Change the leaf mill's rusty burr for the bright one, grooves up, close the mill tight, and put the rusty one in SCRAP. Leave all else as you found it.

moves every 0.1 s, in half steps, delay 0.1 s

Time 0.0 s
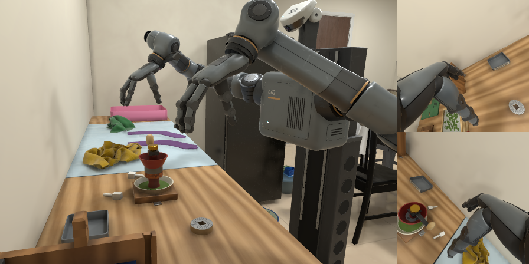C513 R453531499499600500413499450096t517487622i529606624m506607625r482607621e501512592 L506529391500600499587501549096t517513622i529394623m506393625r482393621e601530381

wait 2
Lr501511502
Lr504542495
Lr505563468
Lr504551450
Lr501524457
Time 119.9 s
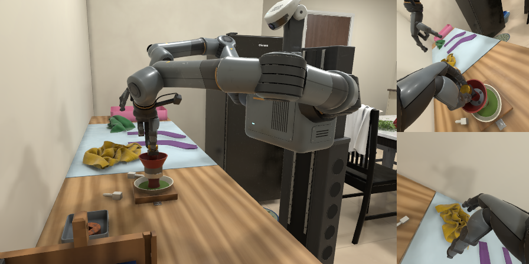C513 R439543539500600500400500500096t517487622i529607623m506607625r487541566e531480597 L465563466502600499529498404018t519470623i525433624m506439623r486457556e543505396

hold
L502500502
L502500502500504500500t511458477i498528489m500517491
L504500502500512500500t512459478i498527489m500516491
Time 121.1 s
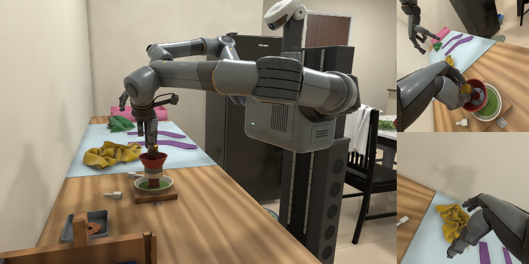C513 R439543540500600500400500500096t517487622i529607623m506607625r487541566e531480597 L465562466501600499511499401017t519469622i525431625m506440623r486457556e540509398

Lt505457475i497532487
hold
hold
L510500500500512500500e492498508
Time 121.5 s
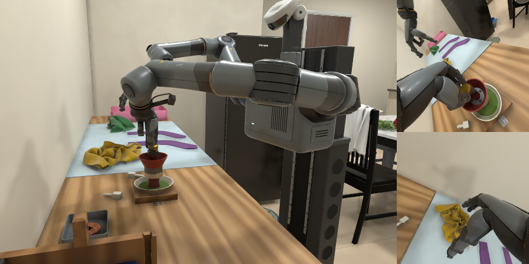C513 R439543540500600500400500500096t517487622i529607623m506607625r487541566e531480597 L465562466501600499506499400017t520469622i525431625m506440623r486457556e539510399

L510500500500522500500t504458476m500514492
L510500500500528500500
L510500500498528500500
L504498498500500500500
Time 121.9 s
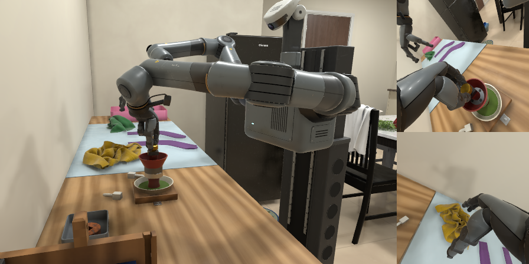C513 R439543540500600500400500500096t517487622i529607623m506607625r487541566e531480597 L465562466501600499493499400016t520469622i526431625m506440623r486457556e538511401

hold
Lt503459477i497533486m500511494
hold
hold
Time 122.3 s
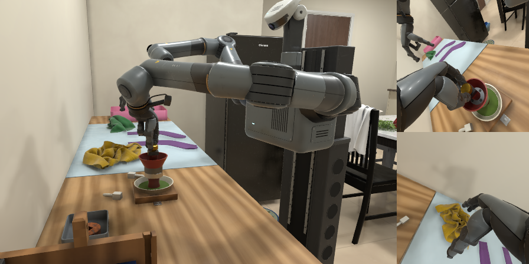C513 R439543540500600500400500500096t517487622i529607623m506607625r487541566e531480597 L464562466501600500496500400016t520468622i526431625m506442622r486457556e538511401

Lt503460479i497531487m500510495
Lt500479493i499516496m500505498
L506496498t500501500i500501500m500501500
Li500499500m500499500
L506496500t500501500i500499500m500498500
L504494498t500501499i500499499m500498499
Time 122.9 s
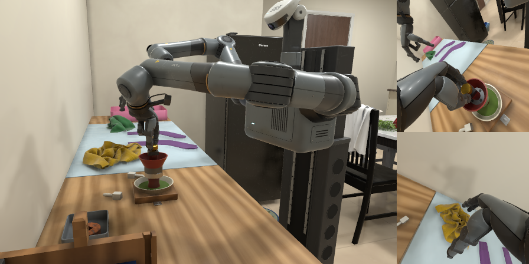C513 R439543540500600500400500500096t517487622i529607623m506607625r487541566e531480597 L465562466501600500496500400020t520471623i526428626m506440623r486457556e538511401

L504490498t500502500i500498500m500497500
L504474500t499510500i501493499m500488500r500502504
L506454500500500502500t498513501i501489499m500482501r500501505
L514434496500490502500i501494499r500501505e518460486
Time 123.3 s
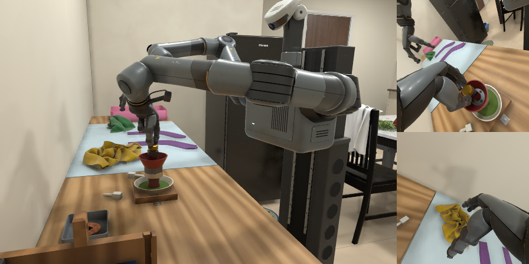C513 R440543540500600500400500500096t517487622i529607623m506607625r487541566e531480597 L465558466501600499495499400032t519476623i526423625m506432623r487458558e538510402

L528426490500478500500t498503501i500501500m500496501r500501506
L550436483500454500500t499506501i500499501m500496501r500501505
L570454479500432500500t499510500i501492500m500492500r500501504
L578466475500426500500t500512500i501489500m500488500e615432438
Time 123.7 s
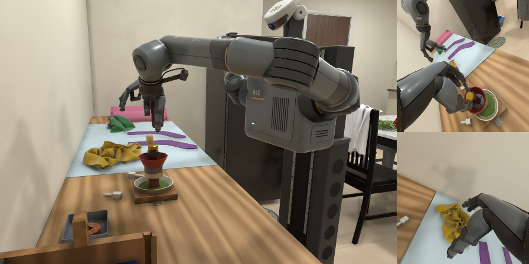C513 R439543540500600500400500500096t517487622i529607623m506607625r487541566e531480597 L473545464500600499521499402049t517486624i527419625m506420624r487459565e546501394

L576470479502430500500t500509500i501493500e613430460
L560478487502444500500
L542486493502462500500
L522494496500480498500
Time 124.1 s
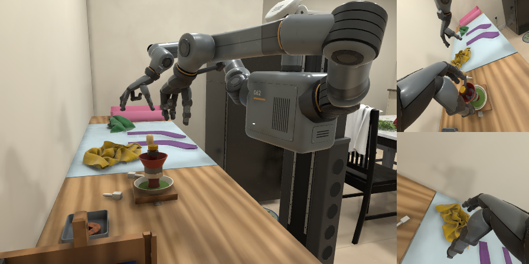C513 R440543539500600500400500500096t517487622i529607623m506607625r487541566e530481597 L487539460499600500563501422070t517496624i528410625m506410624r487460566e569488385

hold
hold
hold
L500500500
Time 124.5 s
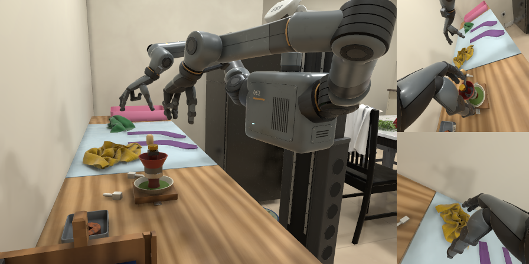C513 R440543539500600500400500500096t517487622i529607623m506607625r487541566e531481597 L489539460500600500567500426070t517497624i528410625m506410624r487460566e573486384

hold
hold
hold
hold
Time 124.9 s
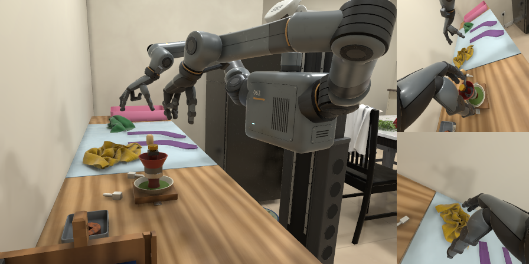C513 R440543540500600500400500500096t517487622i529607623m506607625r487541566e531480597 L489539460500600500567500426070t517497624i528410625m506410624r487460566e573486384

hold
hold
hold
hold
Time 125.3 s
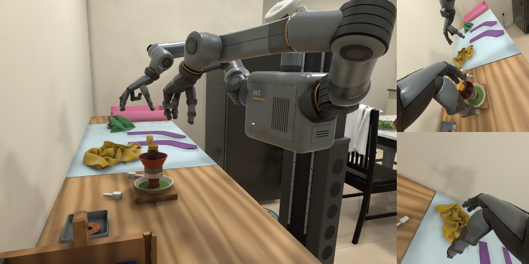C513 R440543540500600500400500500096t517487622i529607623m506607625r487541566e531480597 L489539460500600500567500426070t517497624i528410625m506410624r487460566e573486384

done
